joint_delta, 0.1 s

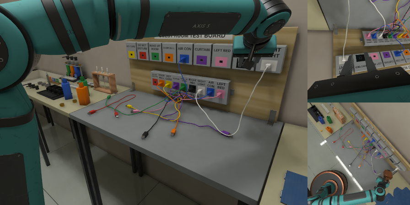R joints 10 5 88 41 60 -63, 824 -5 297, 57 48 -67, -65 76 -1, 33. Camera 208 -393 446, 47 79 -39, 85 -53 -5

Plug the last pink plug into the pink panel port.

R484473533531574411500
